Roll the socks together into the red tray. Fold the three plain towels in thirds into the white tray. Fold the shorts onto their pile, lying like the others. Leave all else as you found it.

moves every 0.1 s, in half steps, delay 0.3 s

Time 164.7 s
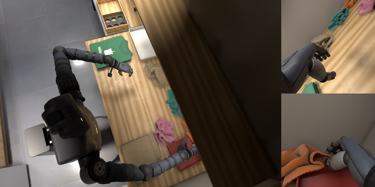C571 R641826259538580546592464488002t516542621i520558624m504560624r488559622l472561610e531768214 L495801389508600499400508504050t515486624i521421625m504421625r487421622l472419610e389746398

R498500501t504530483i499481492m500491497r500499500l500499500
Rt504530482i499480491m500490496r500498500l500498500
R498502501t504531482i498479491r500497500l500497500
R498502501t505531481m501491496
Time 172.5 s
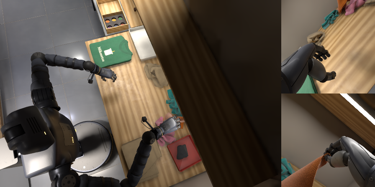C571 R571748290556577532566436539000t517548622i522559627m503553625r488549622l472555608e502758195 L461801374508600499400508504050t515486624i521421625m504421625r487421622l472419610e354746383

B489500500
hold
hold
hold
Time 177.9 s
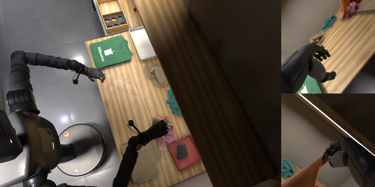C571 R556732284555577532566436539000t517548622i522559627m503553625r488549622l472555608e486742189 L445784367508600499400508504050t515486624i521421625m504421625r487421622l472419610e338730377

R500470500e497464500 L500470500e500466497
R500484500e496476498 L500484500e499480496
hold
hold
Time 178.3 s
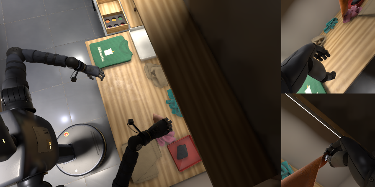C571 R556723284555577532566436539000t517548622i522559627m503553625r488549622l472555608e486734189 L445775368508600499400508504050t515486624i521421625m504421625r487421622l472419610e338721377

L500500500
hold
hold
R494486500
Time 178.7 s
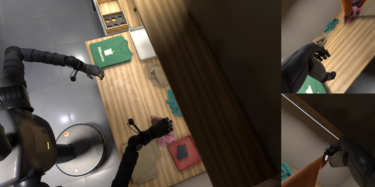C571 R556721284555577532566436539000t517548622i522559627m503553625r488549622l472555608e486731188 L445773367508600499400508504050t515486624i521421625m504421625r487421622l472419610e338719376

R490472504
R484454509498500501500
R476442515
R470436521498498501500
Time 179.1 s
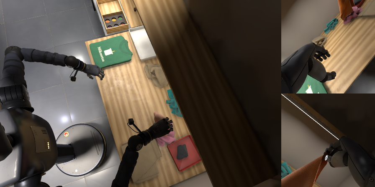C571 R555720284555577532566436539000t517548622i522559627m503553625r488549622l472555608e486730189 L445773367508600499400508504050t515486624i521421625m504421625r487421622l472419610e338719377

R467440523500498503500
R466448525500500503500
R463460527
R461476529497500503500
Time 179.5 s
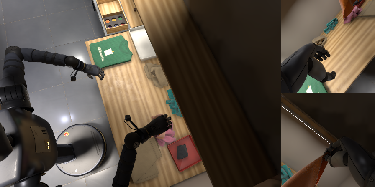C571 R551709287555577532566437540000t517548622i522559627m503553625r488549622l472555608e489726192 L445773367508600499400508504050t515486624i521421625m504421625r487421622l472419610e338719377

R460492533e506488532
R455498539498500504500
R452500545
R447498552498500504500
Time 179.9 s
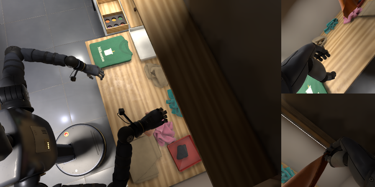C571 R543701292553579531568438540000t517548622i522559627m503553625r488549622l472555608e491722200 L445773367508600499400508504050t515486624i521421625m504421625r487421622l472419610e338719377

R445498553
R447498552497500503500t501514494i498483494m501495498
R447500549t501512494i498484494
R449498542m501496498e494492542
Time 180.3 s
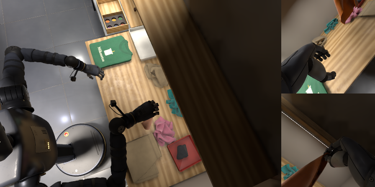C571 R532701301551581530569441541000t517548622i522559627m503553625r488549622l472555608e491721209 L445773367508600499400508504050t515486624i521421625m504421625r487421622l472419610e338719377

R451502535e493494535
R456514525t501514494i498483494m501495498
R457530521500500503500t500512495i498484495m501496498
R462542517
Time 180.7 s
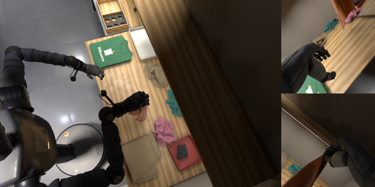C571 R521701312550582529570442542000t517548622i522559627m503553625r488549622l472555608e490720220 L445773368508600499400508504050t515486624i521421625m504421625r487421622l472419610e338719377

R468548512t500513494i498484494r500499500
R475542508m501495497
R483528505i498484494
R491514502
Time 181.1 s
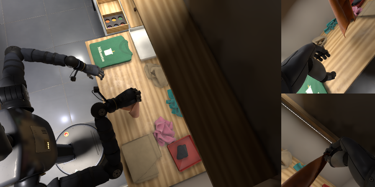C571 R511706317549582529571443541000t517547622i522558627m504552625r488549622l472555608e487723225 L445773368508600499400508504050t515486624i521421625m504421625r487421622l472419610e338719377

Rt500513494
hold
R502500499
hold
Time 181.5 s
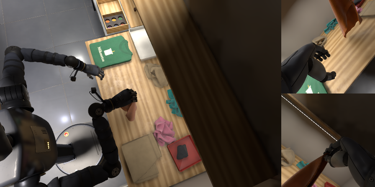C571 R508713318549582529571443542000t517548622i523558627m504552625r488548622l472555608e485727225 L445773368508600499400508504050t515486624i521421625m504421625r487421622l472419610e338719377

hold
hold
hold
hold
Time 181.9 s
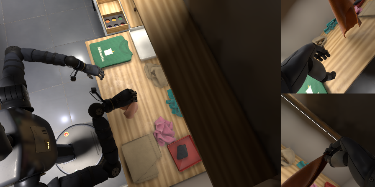C571 R508713318549582529571443542000t517548622i523558627m504552625r488548622l472555608e485727225 L445773368508600499400508504050t515486624i521421625m504421625r487421622l472419610e338719377

hold
hold
hold
hold
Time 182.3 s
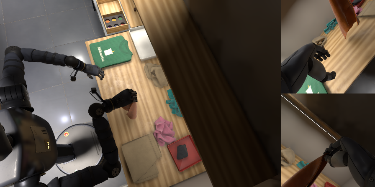C571 R508713318549582529571443542000t517548622i523558627m504552625r488548622l472555608e485727225 L445773368508600499400508504050t515486624i521421625m504421625r487421622l472419610e338719377

hold
hold
hold
hold
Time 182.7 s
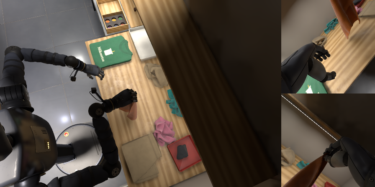C571 R508713318549582529571443542000t517548622i523558627m504552625r488548622l472555608e485727225 L445773368508600499400508504050t515486624i521421625m504421625r487421622l472419610e338719377

hold
hold
hold
hold
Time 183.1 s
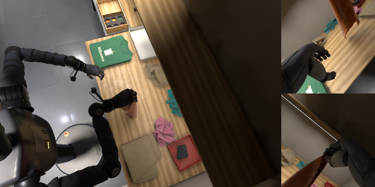C571 R508713318549582529571443542000t517548622i523558627m504552625r488548622l472555608e485727225 L445773368508600499400508504050t515486624i521421625m504421625r487421622l472419610e338719377

hold
hold
hold
hold
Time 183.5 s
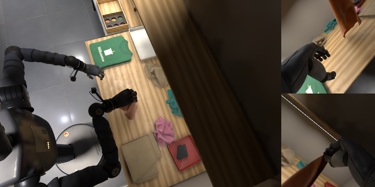C571 R508713318549582529571443542000t517548622i523558627m504552625r488548622l472555608e485727225 L445773368508600499400508504050t515486624i521421625m504421625r487421622l472419610e338719377

hold
hold
hold
hold
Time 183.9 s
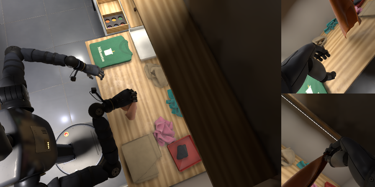C571 R508713318549582529571443542000t517548622i523558627m504552625r488548622l472555608e485727225 L445773368508600499400508504050t515486624i521421625m504421625r487421622l472419610e338719377

hold
hold
hold
hold
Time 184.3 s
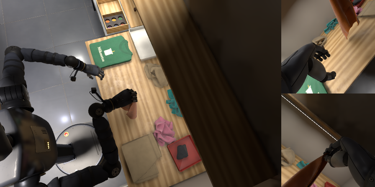C571 R508713318549582529571443542000t517548622i523558627m504552625r488548622l472555608e485727225 L445773368508600499400508504050t515486624i521421625m504421625r487421622l472419610e338719377

hold
hold
hold
hold
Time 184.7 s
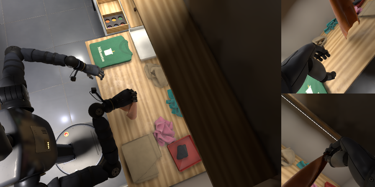C571 R508713318549582529571443542000t517548622i523558627m504552625r488548622l472555608e485727225 L445773368508600499400508504050t515486624i521421625m504421625r487421622l472419610e338719377

hold
hold
hold
hold
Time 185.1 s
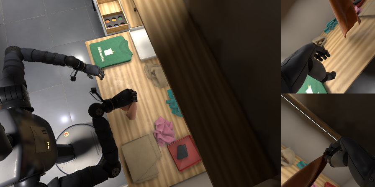C571 R508713318549582529571443542000t517548622i523558627m504552625r488548622l472555608e485727225 L445773368508600499400508504050t515486624i521421625m504421625r487421622l472419610e338719377

hold
hold
hold
hold
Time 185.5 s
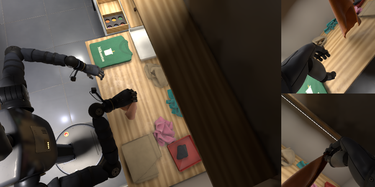C571 R508713318549582529571443542000t517548622i523558627m504552625r488548622l472555608e485727225 L445773368508600499400508504050t515486624i521421625m504421625r487421622l472419610e338719377

hold
hold
hold
hold
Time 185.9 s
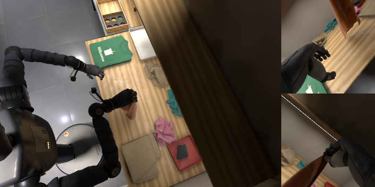C571 R508713318549582529571443542000t517548622i523558627m504552625r488548622l472555608e485727225 L445773368508600499400508504050t515486624i521421625m504421625r487421622l472419610e338719377

L500500494497496497500
L502498490493494495500m500499500r500499500l500499500
L505498482489490491500
L507498475487486488500
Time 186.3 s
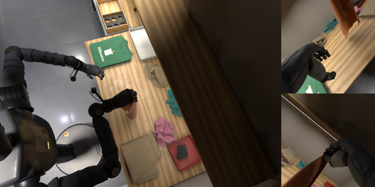C571 R508713318549582529571443542000t517548622i523558627m504552625r488548622l472555608e485727225 L445773368508600499400508504050t515486624i521421625m504421625r487421622l472419610e338719377

L508498469483482486500
L509496468481480485500i500499500
L509498468481480485500
L509498468481480485500
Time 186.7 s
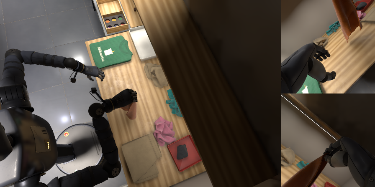C571 R508713318549582529571443542000t517548622i523558627m504552625r488548622l472555608e485727225 L447773364515599493401515496050t515486624i521421625m504420625r487420622l472418610e336723373

L509498465480480483500
L509498465480480483500t500501500r500499500
L511498467481482485500
L511500467481482485500
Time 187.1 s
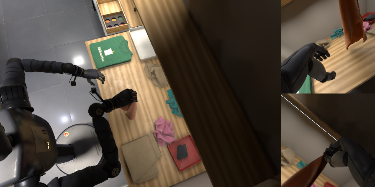C571 R508713318549582529571443542000t517548622i523558627m504552625r488548622l472555608e485727225 L449772357528594483405524478050t515486624i521420625m504420625r487420622l472418610e333735364

L509500465481480485500
L508498467481480485500m500499500l500499500
L509498465480480483500
L509500465480480483500
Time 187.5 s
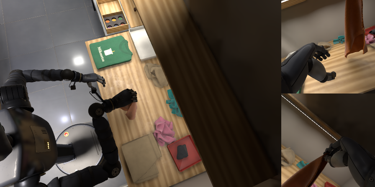C571 R508713318549582529571443542000t517548622i523558627m504552625r488548622l472555608e485727225 L452772349542587475413531461051t515486624i521420625m504420625r487419622l472418610e331748351

L509500465481480485500
L509498465481482485500i500499500
L511500464480482486500
L509500465481480485500
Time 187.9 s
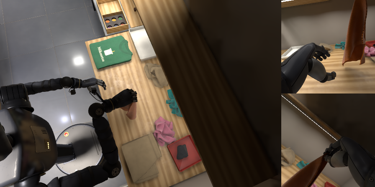C571 R508713318549582529571443542000t517548622i523558627m504552625r488548622l472555608e485727225 L455771342557577470425534444052t515487624i521420625m504419625r487419622l472417610e331759332

L509500465480480483500e508514406
L509500465480480483500t500501500r500499500l500499500e507506417
L509500465481480485500e512500410
L511500464481480485500
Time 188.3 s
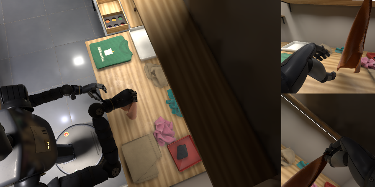C571 R508713318549582529571443542000t517548622i523558627m504552625r488548622l472555608e485727225 L457771335568567469436533431052t515487624i521419625m504419625r487419622l472417610e333765311

L511500464481480485500
L509500465481482485500e514486424
L506500479488490489500e499494477
L502502493e489502523
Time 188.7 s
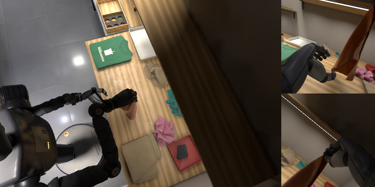C571 R508713318549582529571443542000t517548622i523558627m504552625r488548622l472555608e485727225 L460770328580553472451529418053t515487624i521419625m504419625r487419622l472416610e336766291

Le484504546
L498500501e484504551
Le484504551
L500500497498500501500e488504553
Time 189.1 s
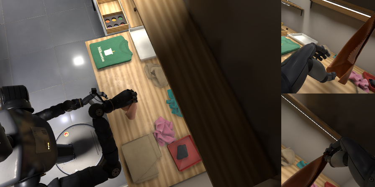C571 R508713318549582529571443541000t517548622i523558627m504552625r488548622l472555608e485727225 L462770322587543476463524410053t515487624i521419625m504419625r487418622l472416610e337764283

Le489502557
Le490500562
Le491498566
Le494496572
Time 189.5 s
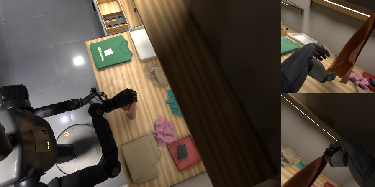C571 R508713318549582529571443542000t517548622i523558627m504552625r488548622l472555608e485727225 L462770322587543475463524410053t515487624i521419625m504419625r487418622l472416610e334765294

Le498494579
Le503492588
L499502498e508486594
Lm500499500e513482597
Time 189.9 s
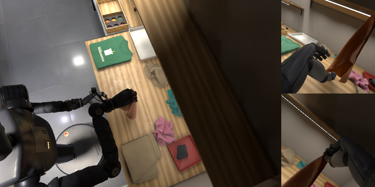C571 R508713318549582529571443542000t517548622i523558627m504552625r488548622l472555608e485727225 L462770322587543476463524410053t515487624i521419625m504419625r487418622l472416610e332765308

L502500490495494497500e514496541
L507500475486488491500e511518458
L511500461481482485500e509528407
L511500458481480485500i500499500e510524396
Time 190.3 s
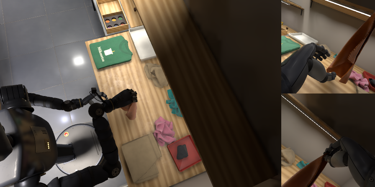C571 R508713318549582529571443542000t517548622i523558627m504552625r488548622l472555608e485727225 L462770322587543476463524410053t515487624i521419625m504419625r487418622l472416610e333762327

L511500461481480485500e514516413
L512502465478480484500e521512439
L512502468480482486500e527512464
L511500470483484486500e527512479
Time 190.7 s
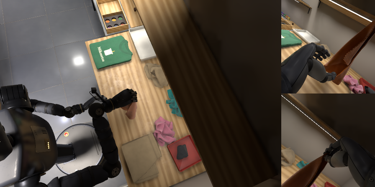C571 R508713318549582529571443542000t517548622i523558627m504552625r488548622l472555608e485727225 L464770316593532482476516404053t515487624i521419625m504419625r487418622l472416610e335766313

L506498473488486489500e525510489
L506498479491490492500e519508494
L504500489e511504498
Le504502502
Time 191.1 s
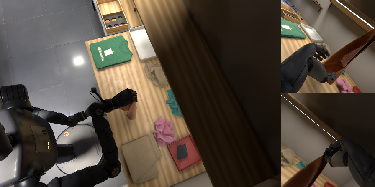C571 R508713318549582529571443542000t517548622i523558627m504552625r488548622l472555608e485727225 L467769309598519492491504400054t515487624i521419625m504419625r487418622l472416610e341769304

L500500500499500498500
hold
hold
hold
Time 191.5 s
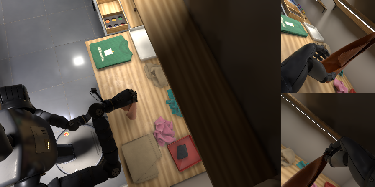C571 R508713318549582529571443542000t517548622i523558627m504552625r488548622l472555608e485727225 L468769306599515496496500400054t515487624i521419625m504419625r487418622l472416610e343770303

hold
hold
hold
hold
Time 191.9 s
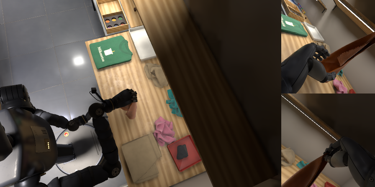C571 R508713318549582529571443542000t517548622i523558627m504552625r488548622l472555608e485727225 L468769306599514496496500400054t515487624i521419625m504419625r487418622l472416610e343770303

hold
hold
hold
hold
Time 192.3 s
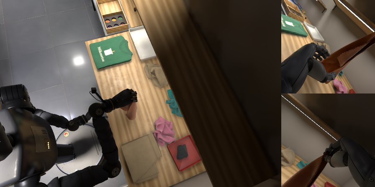C571 R508713318549582529571443542000t517548622i523558627m504552625r488548622l472555608e485727225 L468769306599514496496500400054t515487624i521419625m504419625r487418622l472416610e343770303

hold
hold
hold
hold
